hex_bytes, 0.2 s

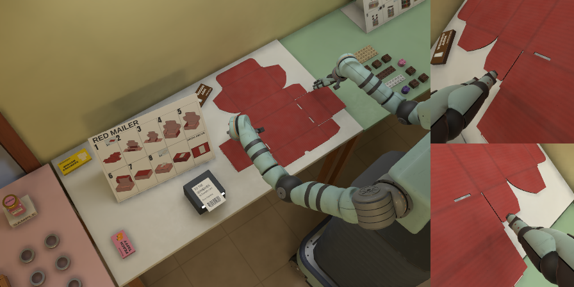R 463 1568 1113, 26 93 -27, -63 37 68, 23, tips 47 87 62, 22 118 85, 3 128 86. L 74 1569 861, 15 93 -35, 36 -38 -85, 25, tips 46 -87 62, 22 -120 81, 3 -129 86. Base. Camera 2404, -1 87 49, 100 1 0

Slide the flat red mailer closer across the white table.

7FD808800800800800B46800800800800800800800800800800800800800800800B1C800800800800800800800800800800800800
